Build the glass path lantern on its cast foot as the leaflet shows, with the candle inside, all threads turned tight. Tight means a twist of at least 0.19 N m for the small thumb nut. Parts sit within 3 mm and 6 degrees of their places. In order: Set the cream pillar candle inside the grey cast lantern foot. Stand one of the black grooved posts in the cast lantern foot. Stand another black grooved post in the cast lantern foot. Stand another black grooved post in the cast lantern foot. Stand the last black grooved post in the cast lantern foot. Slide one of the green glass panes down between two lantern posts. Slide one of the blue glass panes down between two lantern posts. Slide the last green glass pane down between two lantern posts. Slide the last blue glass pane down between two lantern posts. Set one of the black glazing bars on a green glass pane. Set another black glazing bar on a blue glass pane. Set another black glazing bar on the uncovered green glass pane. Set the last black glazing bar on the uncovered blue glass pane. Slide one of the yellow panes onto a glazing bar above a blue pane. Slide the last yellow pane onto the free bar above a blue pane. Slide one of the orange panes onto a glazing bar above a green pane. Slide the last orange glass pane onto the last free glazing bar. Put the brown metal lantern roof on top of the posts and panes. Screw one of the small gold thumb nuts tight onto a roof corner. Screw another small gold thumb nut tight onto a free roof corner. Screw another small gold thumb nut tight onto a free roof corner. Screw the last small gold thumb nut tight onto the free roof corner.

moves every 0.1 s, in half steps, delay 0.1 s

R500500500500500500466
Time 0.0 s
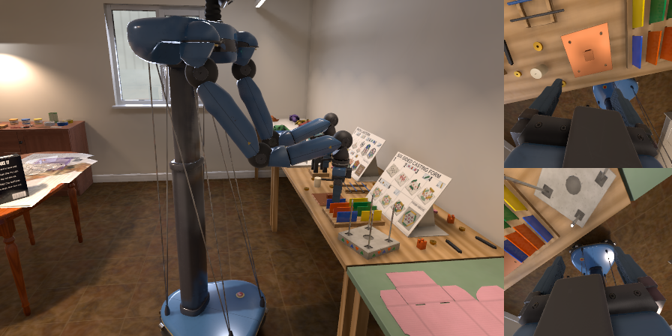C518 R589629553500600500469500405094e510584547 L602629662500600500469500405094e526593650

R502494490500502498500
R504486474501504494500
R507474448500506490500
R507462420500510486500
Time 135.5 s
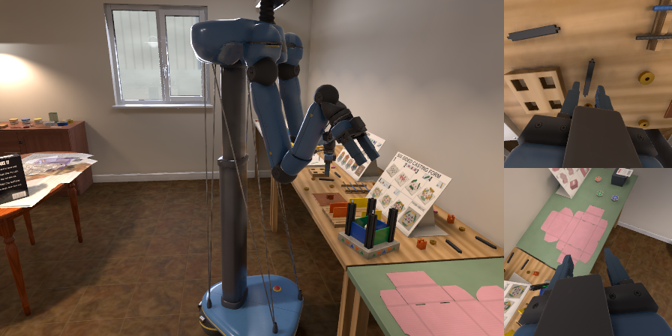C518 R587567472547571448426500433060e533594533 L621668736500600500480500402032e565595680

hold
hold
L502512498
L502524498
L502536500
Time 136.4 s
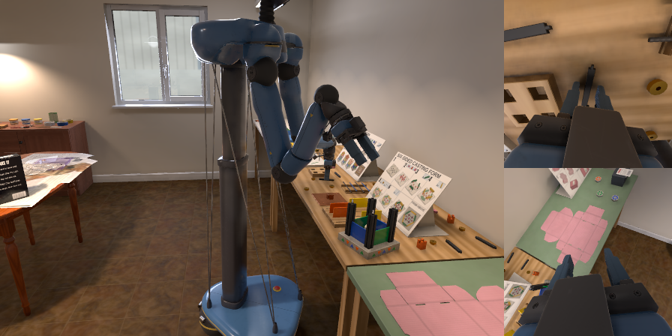C518 R587567473547571448426500433060e533594533 L621677735499600500480500402032e567594681

hold
hold
L500500500498500500468
hold
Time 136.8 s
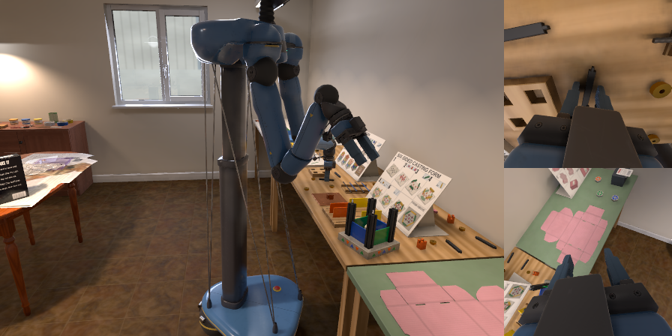C518 R587567473547571448426500433060e533594533 L621679735500600500480500402032e568594682

hold
L500502500
hold
L498502498500500500500
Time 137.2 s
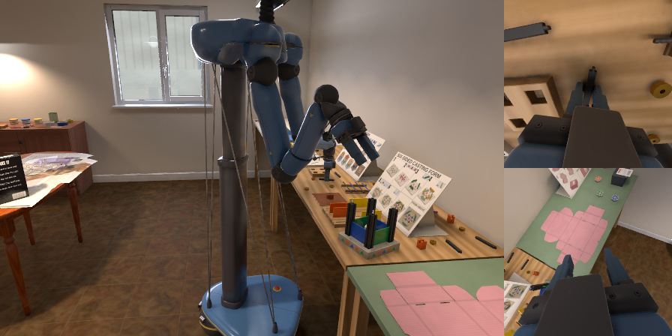C518 R587567473547571448426500433060e533594533 L621679736500600500480500402014e568594682

hold
hold
hold
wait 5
L500486500
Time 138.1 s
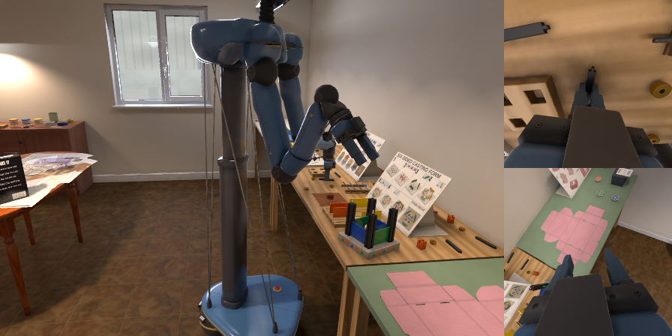C518 R587567473547571448426500433060e533594533 L621679735500600500480500402011e568594682

L499470496500498500500
L500456476500496498500
L498450449500492498500
L497448420500490500500
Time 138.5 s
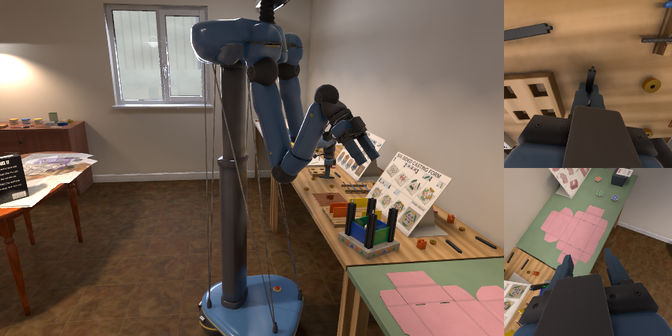C518 R587567473547571448426500433060e533594533 L621673733500600500481500402011e565596679

L499450398498488500500
L499456386498488498500
L498460382498488498500
L498462382498488500500
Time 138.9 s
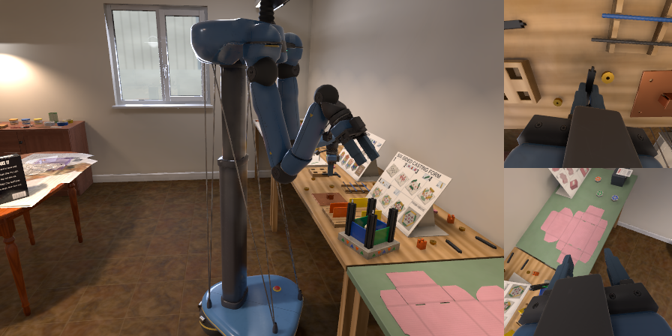C518 R587567472547571448426500433060e533594533 L621662712502600500490501401011e555599666

L498464382498488500500
L498466382498488498500
L498466382498488498500
L498466380498488498500
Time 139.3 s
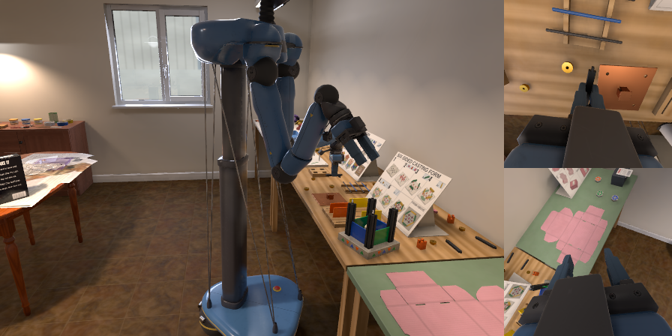C518 R587567473547571448426500433060e533594533 L620654686503600501499501400011e544600658

L498466380498488498500
L498466380498488500500
L500466380498488500500
L500466382498488498500
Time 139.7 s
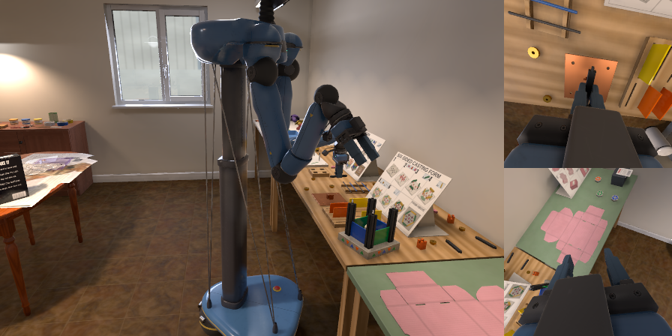C518 R587567473547571448426500433060e533594533 L619646660504600501508501400011e538600659

L500466380498488498500
L500464378498488500500
L498464380498488500500
L498466380498488500500
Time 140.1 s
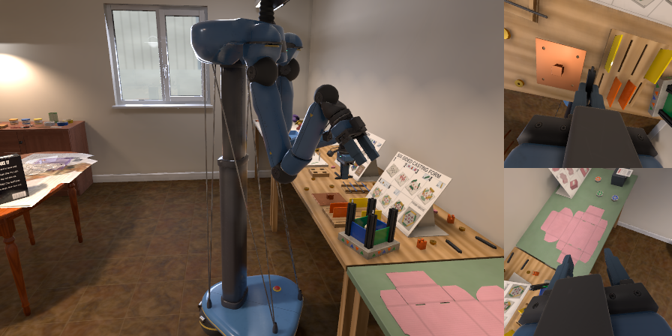C518 R587567473547571448426500433060e533594533 L619638633505600502518501402011e544600659

L500466380498488498500
L500464378495490495500
L500464378493490493500
L501464376493488493500
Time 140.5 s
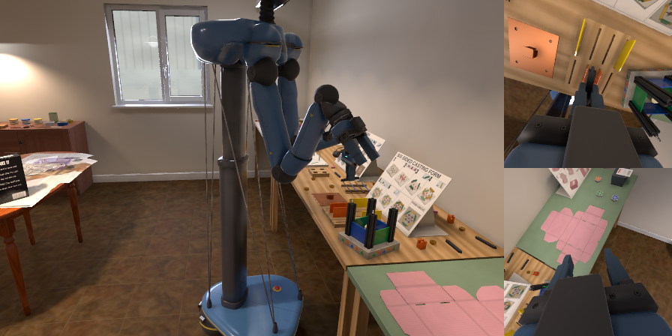C518 R587567473547571448426500433060e533594533 L619631607507600501526499403011e554599652

L499466376493488495500
L498470378494488497500
L498474380496488499500
L499482388502488502500
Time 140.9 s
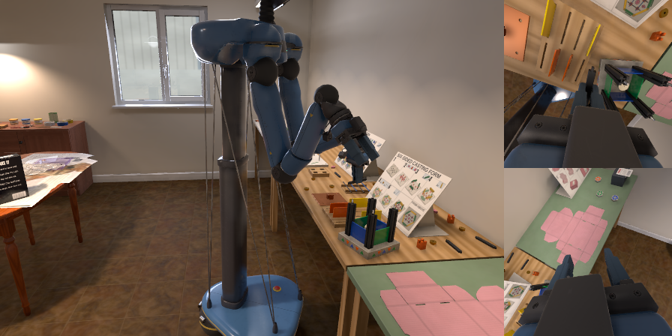C518 R587567473547571448426500433060e533594533 L618624584511599498533495406011e563596637

L498492404505488505500
L497508433505490505500
L498522463504492503500
L498528486
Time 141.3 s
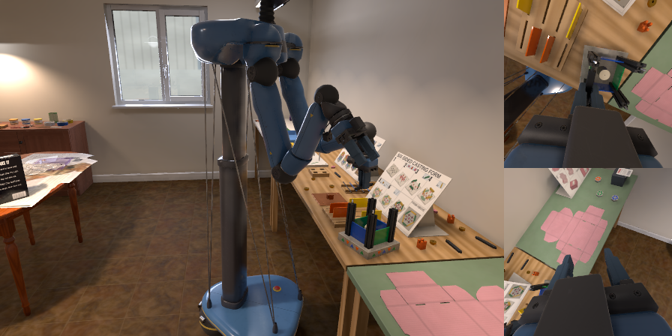C518 R587567472547571448426500433060e533594533 L618623560508600503543499410011e570588622

L500526498500500500500
L500516502
hold
hold
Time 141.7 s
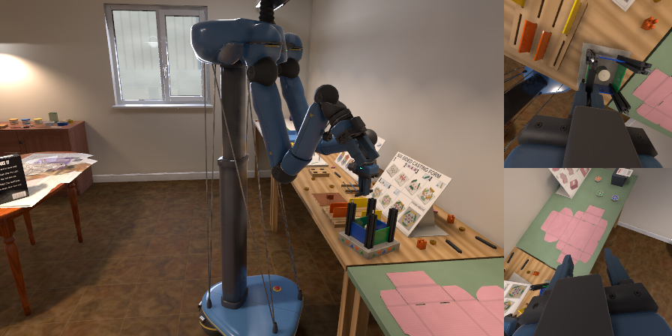C518 R587567473547571448426500433060e533594533 L618628558508600504544500410011e570588621

hold
hold
hold
hold
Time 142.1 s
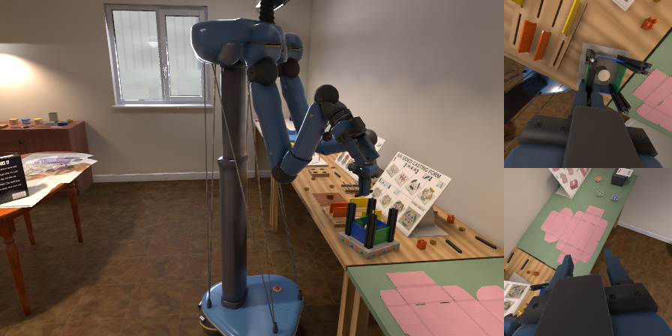C518 R587567472547571448426500433060e533594533 L618628558508600504544500410011e570588621

hold
L500510502
L500522502500498500500
L500526500
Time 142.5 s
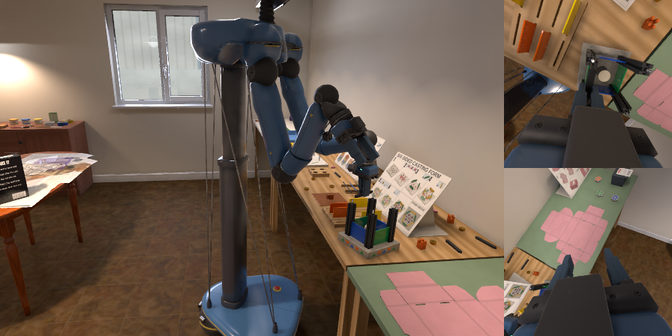C518 R587567473547571448426500433060e533594533 L618630558508600504544500410011e570588621

L500524500
L498520502
L498516500
L496512499
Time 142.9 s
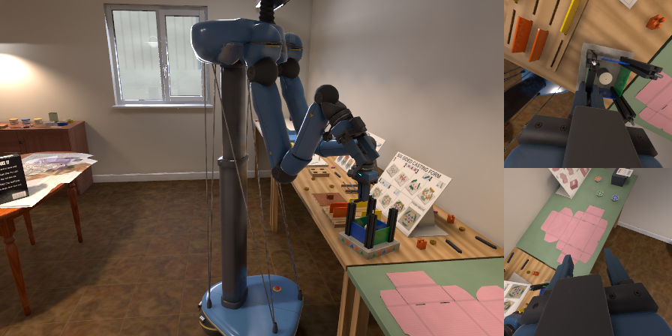C518 R587567472547571448426500433060e533594533 L617635558508600504545500411011e569589622

L496506497498500502500
L498506498497500508500
L500508500496500512500
L502512502494500509500
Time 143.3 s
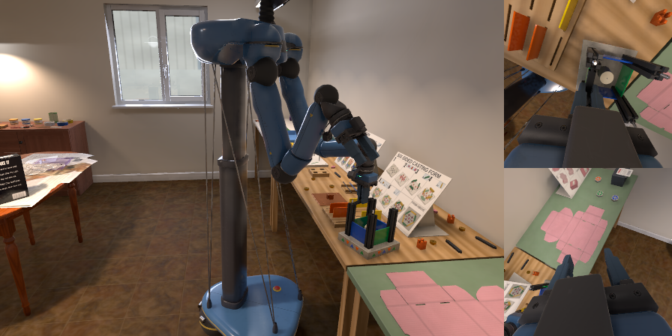C518 R587567472547571448426500433060e533594533 L617637558504600502545500411011e570589622

L502516502495500505500
L500510502497500504500
L500502500
hold
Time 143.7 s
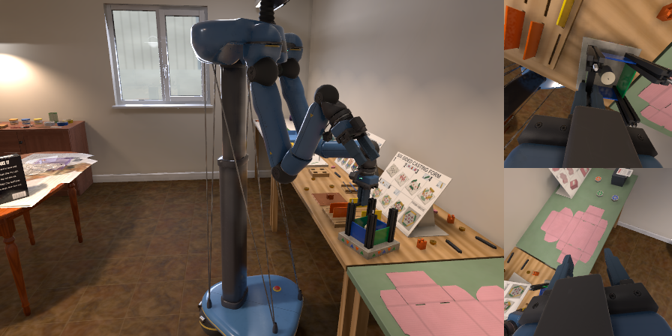C518 R587567473547571448426500433060e533594533 L617639558500600499545500411011e571589623

hold
L500512500
L500526500
L500542502
L500550502
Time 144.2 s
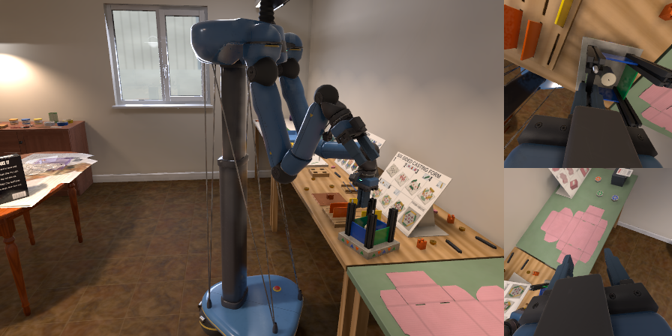C518 R587567472547571448426500433060e533594533 L617642558500600500545500411011e571589623

L498546500
L498534500
L500524500
L500516500
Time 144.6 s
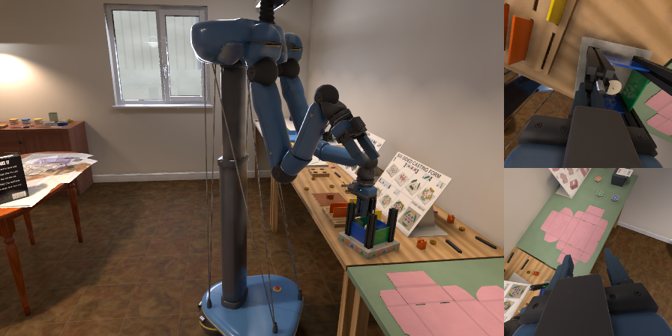C518 R587567473547571448426500433060e533594533 L617652558500600500545500411011e570589623

hold
L500502500
hold
hold
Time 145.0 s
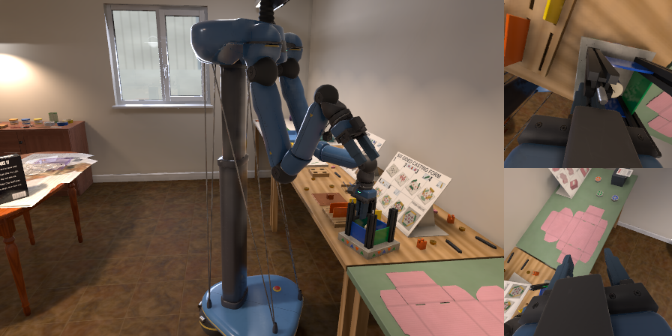C518 R587567473547571448426500433060e533594533 L617654558500600499545499411011e571589623

L500502500502500500515
hold
hold
L500502502
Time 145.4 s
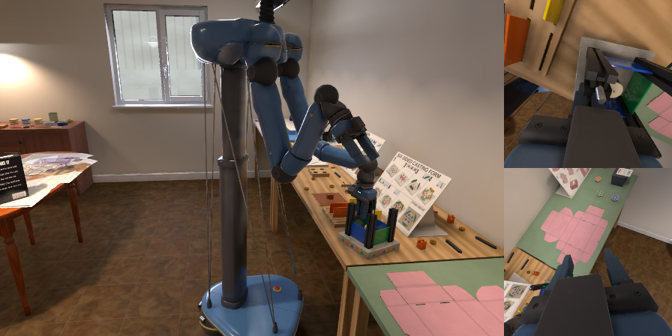C518 R587567473547571448426500433060e533594533 L617654558500600500545500411012e571588622

hold
hold
hold
hold
R500488488498500498504 L500482500
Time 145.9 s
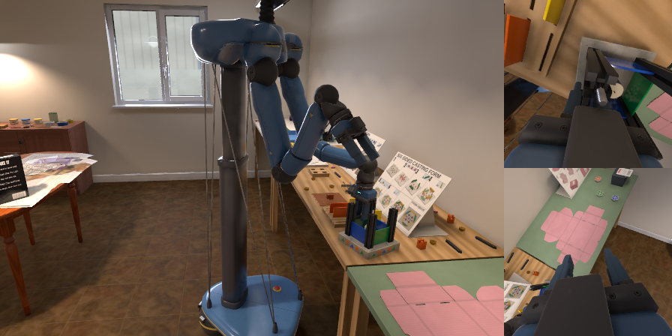C518 R587567473547571448426500433060e533594533 L617654558500600500545500411026e571589623

R499472471497500495500 L500460500
R496450451495502491500 L500432500
R491432432492502488500 L500412500
R483418422490500488500 L500406498
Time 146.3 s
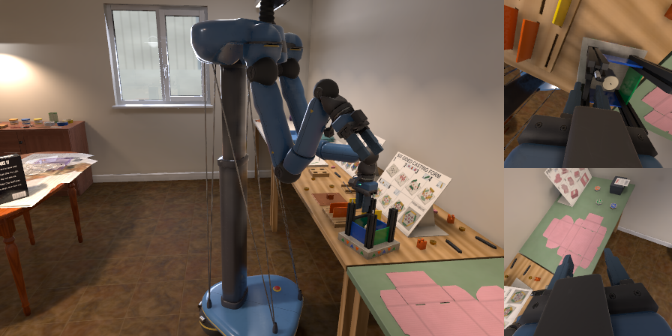C518 R586558464550567445425502434062e535592526 L617643558500600500545500411026e570589623

R473410418488500488500 L502412500500500500500
R466406423486502489500 L515424509496502497500
R461406429486502489500 L534432518495502495500
R459412440487500492500 L557438534491504492500
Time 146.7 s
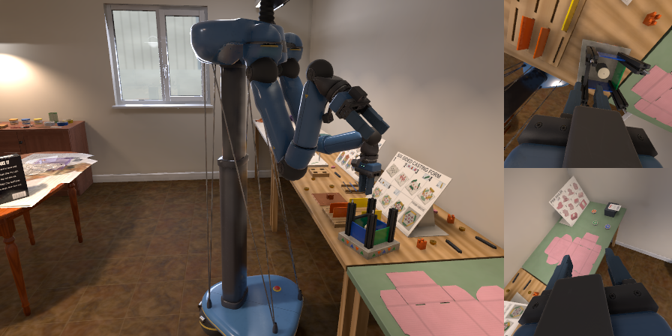C518 R580539447555557439425502434064e537582508 L620625559502600498544497410026e572588622

R459422453487500494500 L578440552488504488500
R471444469490502496500 L586446565488504486500
R483466483494502499500 L585450573490506484500
R493484495 L582450581493506483500
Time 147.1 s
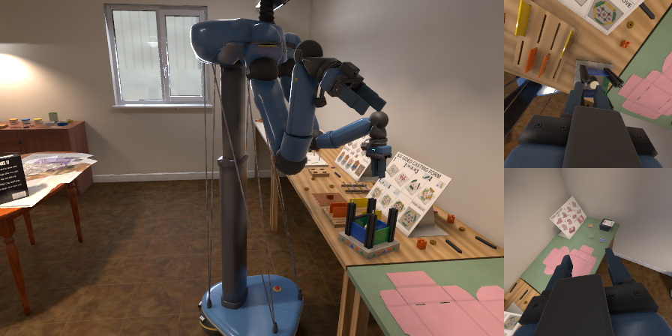C518 R572524437557550435425500434064e533572494 L637612571511599489540486410026e577588627

L579450586495504481500
L574450592495504479500
L567448594498504477500
R498500500 L558448599500504478500
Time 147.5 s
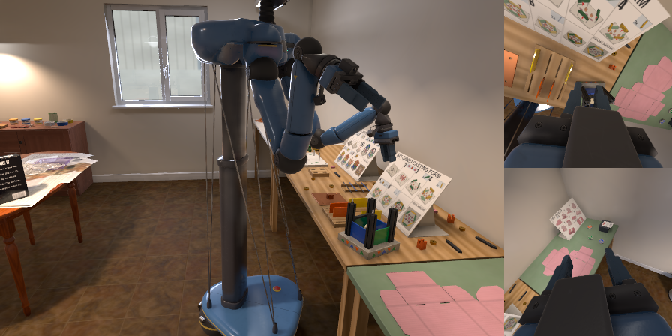C518 R572523437557550434425499434064e532571493 L654600591525595484534476409026e582589634

L551448604502504478500
L545448607504502476500
L538448610506502477500
L530448613510502477500
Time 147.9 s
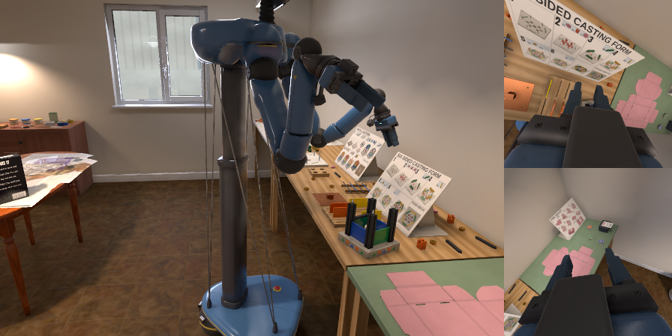C518 R572523436557549434425499434064e532571493 L665589614541590484527472408026e585589643

L523446613512500478500
L515446616514500476500
L507446617516500476500
L496448617518498479500
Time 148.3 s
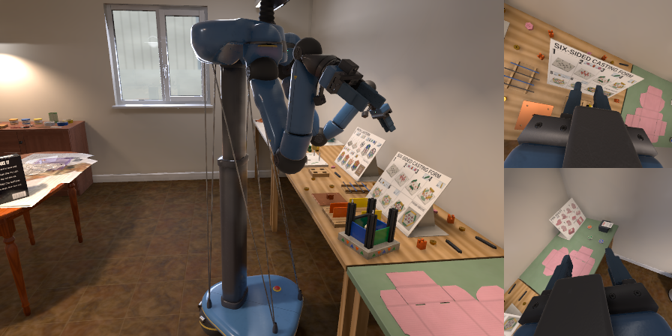C518 R572523436557549434425499434064e532571493 L670577640556582491521476405026e586590652

L488448618520498479500
L481446614522498479500
L475448611521496481500
L471454601523496486500
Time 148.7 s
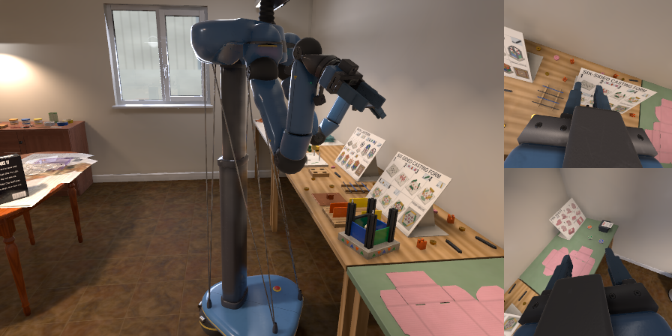C518 R572523437557549434425499434064e532571493 L667565666569572504519487403026e585591660

L470460582520496487500
L476472557516496490500
L486484532511498496500
L494492513
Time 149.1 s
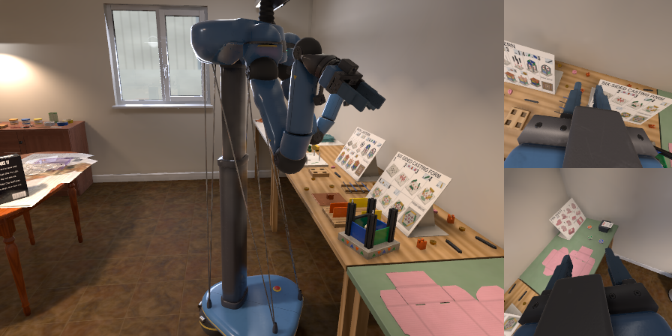C518 R572523437557549434425499434064e532571493 L661557683575565515521499402026e583591667

hold
hold
hold
B500500501
B501499507
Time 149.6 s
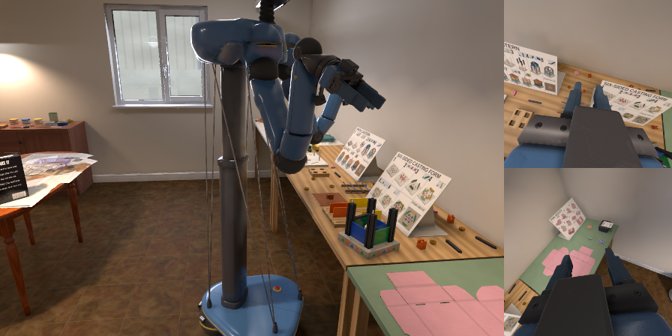C518 R572523436557550434425499434064e532571493 L660557683575565516521500402026e583591667

B504496519
B507494534
B509492546
B511491556
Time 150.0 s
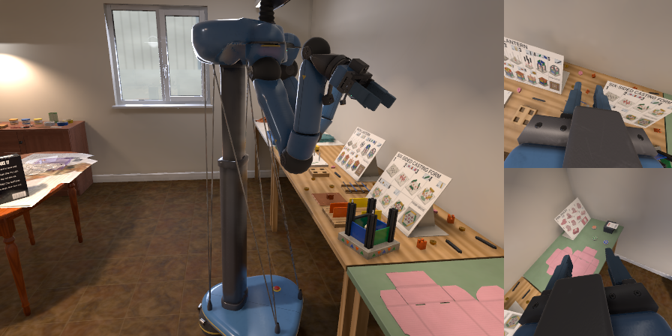C518 R582522439561549438429499430064e540571493 L656556690574565520526500404026e581591669

L504500501 B513489563
B514488569
L499500502 B514488571
B514489572
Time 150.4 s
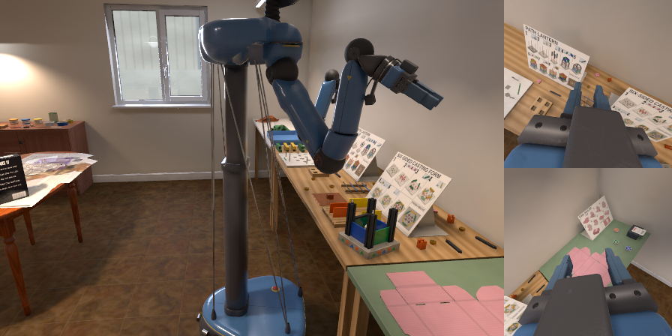C518 R619523450571550451443499418064e567571495 L644557711568565534544500410026e574591676

B514489569
B512490563
B510491554
B508493543
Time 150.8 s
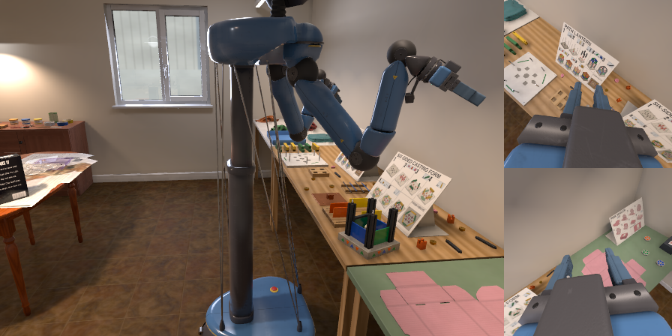C518 R656523471580550467462499407064e595571504 L625557731560565547562500422026e563591682

B506494531
B504497518
B501498508
B500498510
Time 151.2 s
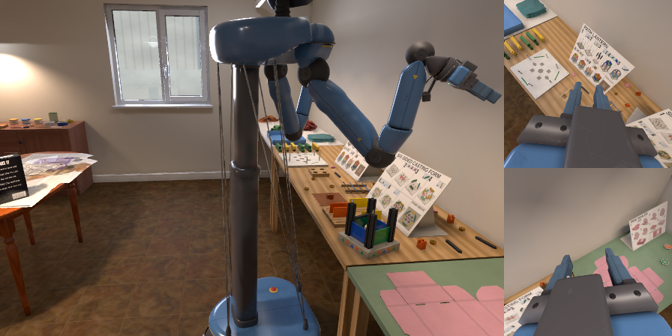C518 R672523483583550475471499404064e608571510 L615557739555565553570500428026e558591684

B501495522
B503491537
B504488548
B505486557
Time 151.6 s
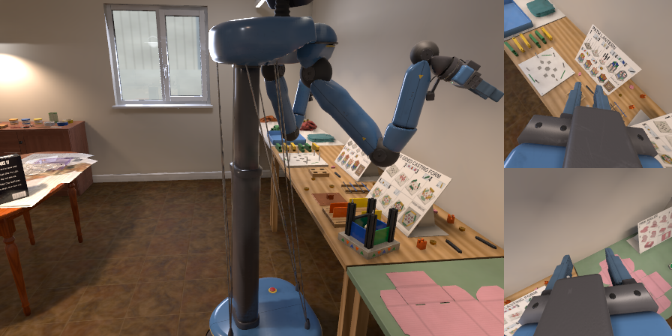C518 R680522491585549481478499402064e615571514 L605556743551565557575500433026e553591684

B505484565
B506483570
B506483572
B505483571
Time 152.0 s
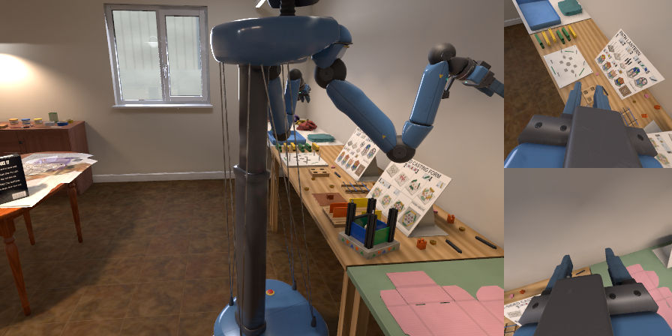C518 R703523518587550498498499400064e634571527 L580557750538565566586500449026e540591682

B505484568
B505485562
B504487554
B503489544
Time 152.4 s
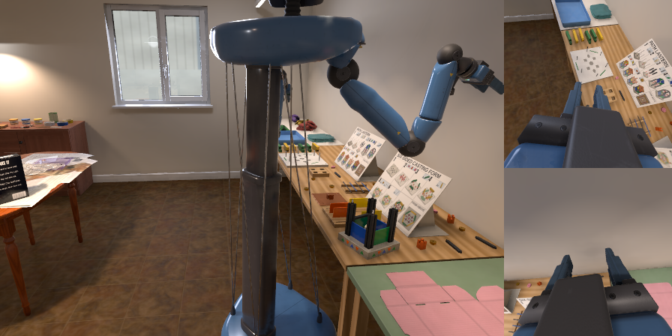C518 R720523551585550516519499402064e651571546 L551557752524565572595500469026e527591678

B502493532
B501496519
hold
hold
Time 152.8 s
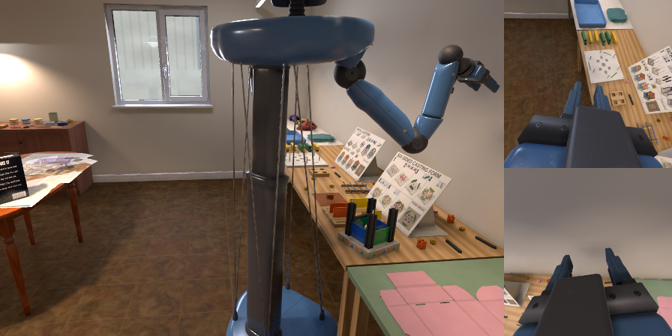C518 R726523569583550525529499404064e658571556 L537557751516565574598500479026e520591674

hold
hold
hold
hold
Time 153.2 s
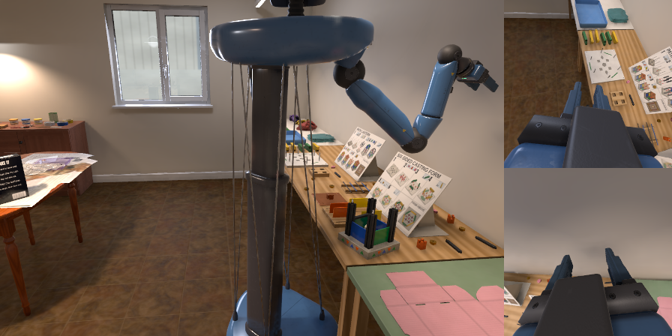C518 R726523569583549525529499404064e658571556 L537557751516565574598500479026e520591674

R500506500e500508500 L500506500e500508500
R498518501e500518500 L498518501e500518500
R498528501e500528500 L498528501e500528500
R500536500e500536500 L500536500e499536498
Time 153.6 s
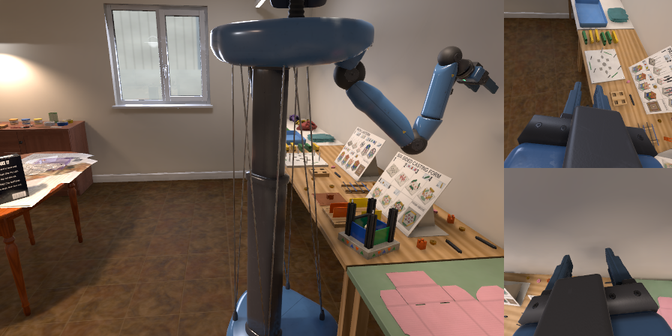C518 R726525569583550525529499404064e658573556 L537559751516565574598500479026e520593674

R500544500e496544501 L500546500e498542494
R500550500e494548500 L500550500e497546490
R500544500e498544501 L500544500e499542496
R499540498e498542501 L499540498e499540498
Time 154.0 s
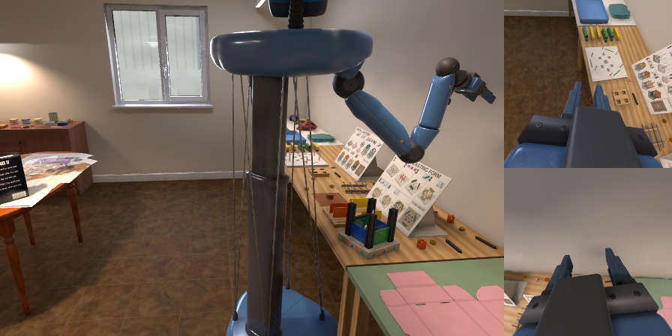C518 R726535569583550525529499404064e657583557 L537569751516565574598500479026e520602673

R499538498e500538500 L499538498e500538500
R500538500e500538500 L500538500e501538502
R500536500e502538499 L500536500e501538504
R500538500e502538499 L500538500e501540502
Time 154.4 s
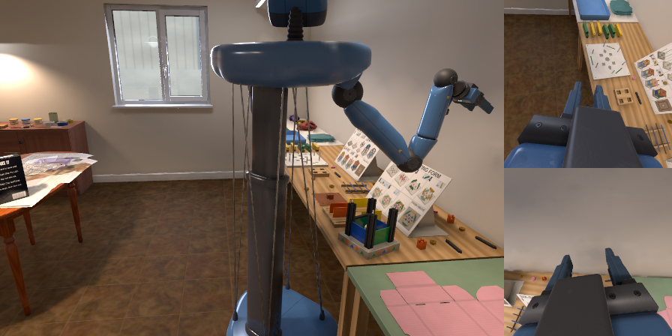C518 R726544569583549525529499404064e657592556 L537578751516565574598500479026e520611672

R500540500e500540500 L500540500e500540500
R500542500e498542501 L500540500e499540498
R500538500e500538500 L500538500e501538502
R500536500e502538499 L500538500e501538502
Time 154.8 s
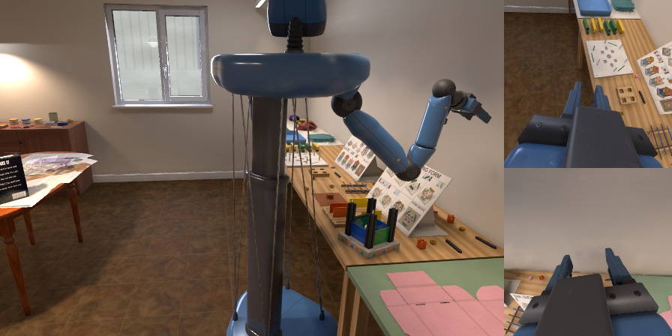C518 R726553569583550525529499404064e656601557 L537587751516565575598500479026e520620672

R500536500e502538499 L500538500e501538502
R500538500e500540500 L500538500e500540500
R500540500e500540500 L498538501e500540500
R498538499e502538499 L498536499e501538502
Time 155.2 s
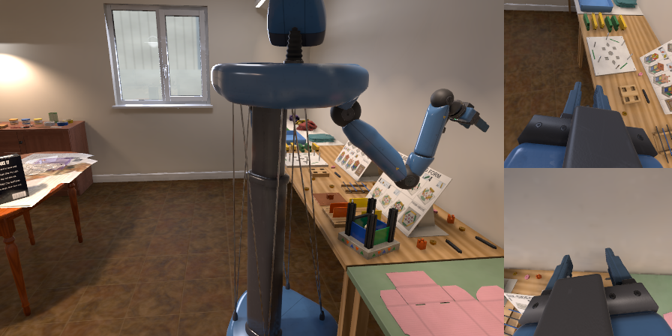C518 R726560569583549525529499404064e657610556 L537594751516565574598500479026e520629672

R498536499e502538499 L499538498e501538502
R500536500e502536499 L500536500e501538504
R500530500e506532500 L500530500e503536510
R500520500e508522500 L500520500e503526512
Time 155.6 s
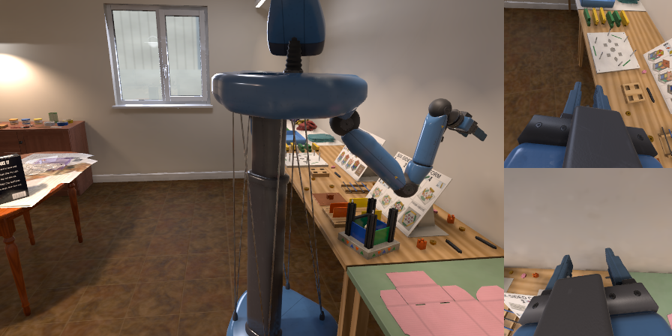C518 R726570569583549525529499404064e657619556 L537604751516565574598500479026e520638673

R500510500e504510499 L500510500e502512506
hold
hold
R510510491508508506500
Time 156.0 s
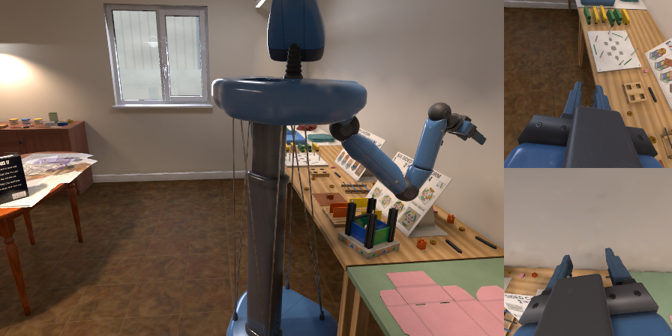C518 R726573569583549525529499404064e658621556 L537607751516565575598500479026e520641675

R524524481517518516500
R544544470528532528500
R557562458539546537500
R559576448545558544500
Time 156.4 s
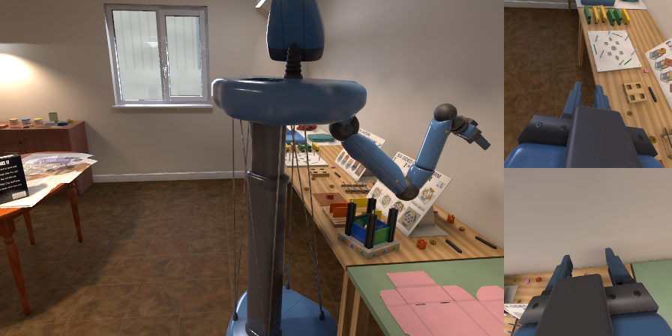C518 R731578565580557520515514402064e659621556 L537607751516565574598500479026e520641674

R555586442546566548500
R548594440543574547500
R540598440538578544500
R529600443531578541500
